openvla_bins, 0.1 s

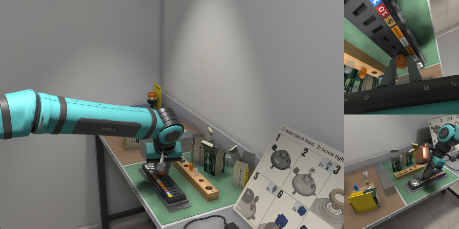R -35 185 1118, -8 68 73, -99 3 -14, 24. Camera 636, 2 -93 -36

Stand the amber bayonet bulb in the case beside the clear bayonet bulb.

128 128 128 128 128 128 48
